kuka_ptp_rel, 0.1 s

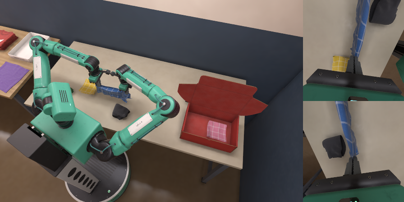R joints 124 30 -105 113 118 -82 -28, 467 -76 965, -1 0 -100, 96 27 -1, 2. L joints 124 39 -101 125 118 -85 7, 413 128 966, -1 1 -100, -96 -27 1, 2. Torso joints 464. Base. Camera -82 -613 2019, 46 28 -84, 53 -85 1

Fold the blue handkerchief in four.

R: PTP_REL {A1 -0.60, A2 -0.05, A3 -0.31, A4 0.04, A5 -0.72, A6 0.43, A7 0.04}
R: GRIP(4.8)
L: PTP_REL {A1 -0.52, A2 0.07, A3 -0.32, A4 0.02, A5 -0.71, A6 0.29, A7 -0.10}
L: GRIP(3.5)
